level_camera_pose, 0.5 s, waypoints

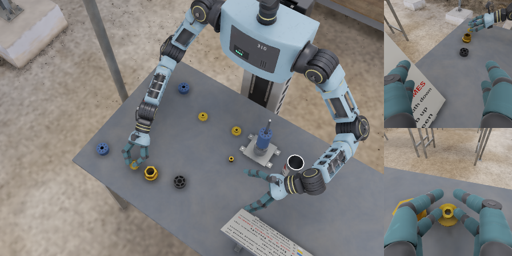R -286 1409 561, -31 50 -81, -94 0 35, 13, tips 19 -14 130, 19 15 130, -19 17 131, -19 -17 131. L 164 1255 389, -87 50 3, 4 0 100, 112, tips 19 66 131, 19 -66 131, -19 -66 131, -19 66 131. Base. Camera 1477, -3 89 45, 100 3 0
R428852390469550419406500535013t500500500i500500500m500500500r500500500 L541814347413550503504500600112t500500500i500500500m500500500r500500500 B500500500

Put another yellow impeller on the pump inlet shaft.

R461824397519550415402499478013t500499499m500499499r500501499
